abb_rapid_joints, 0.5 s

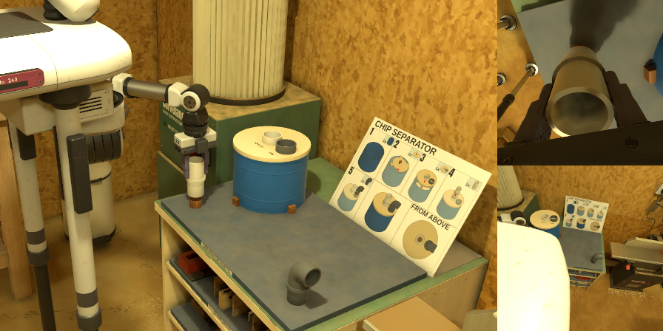R joints -79 93 87 138 86 90 36, 558 54 133, 1 0 -100, 99 -10 1, 49. Torso joints 632. Base. Camera -351 -1278 963, 57 69 -45, 78 -62 4
MoveAbsJ [-78.9,93.0,86.6,138.3,85.8,89.8,36.5], vmax, fine, tool0;
g_MoveTo 49.5;
Set_torso [631.8];
Set_base [0.0,0.0,0.0];

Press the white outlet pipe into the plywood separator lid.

MoveAbsJ [-72.6,101.9,70.7,127.1,68.9,97.5,38.0], vmax, fine, tool0;
g_MoveTo 39.6;
Set_base [-0.1,0.0,0.0];
